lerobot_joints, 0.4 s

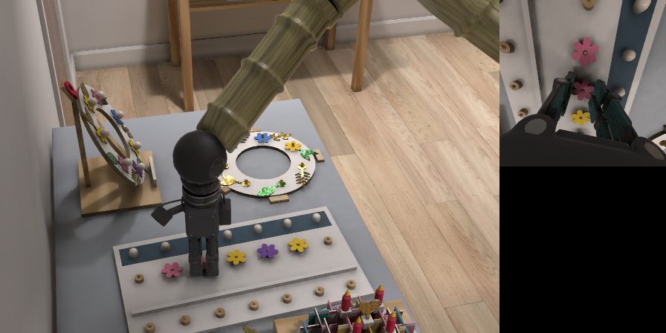R joints 124 18 41 94 126 57 42, 787 -56 32, 0 -1 -100, 15 -99 1, 34. Torso joints 501. Camera 617 842 961, 8 -78 -62, -99 -11 1
{"j1.pos": 124.0, "j2.pos": 17.8, "j3.pos": 41.5, "j4.pos": 94.1, "j5.pos": 125.8, "j6.pos": 57.1, "j7.pos": 42.2, "grip.pos": 31, "t1.pos": 501.4}

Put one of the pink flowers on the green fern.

{"j1.pos": 126.4, "j2.pos": 18.9, "j3.pos": 42.7, "j4.pos": 94.0, "j5.pos": 127.2, "j6.pos": 60.2, "j7.pos": 41.2, "grip.pos": 27, "t1.pos": 501.4}
